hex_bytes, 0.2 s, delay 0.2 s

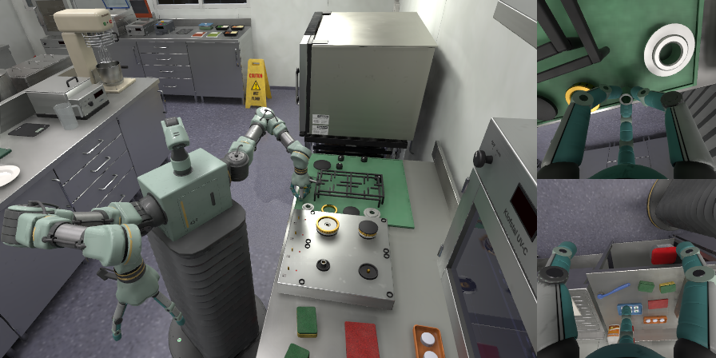R -319 728 460, 0 100 0, 73 0 68, 142, tips 0 -82 147, 71 41 147, -71 41 147. L 106 1050 1253, 0 100 0, 0 0 -100, 15, tips 0 16 146, 14 -8 145, -13 -8 145. Base. Camera 1080, -3 60 80, 100 5 0

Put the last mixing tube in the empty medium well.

80080080080080080000080080080080080080080080080086F902684800800800FF58008008007F38017F7800800800800800800
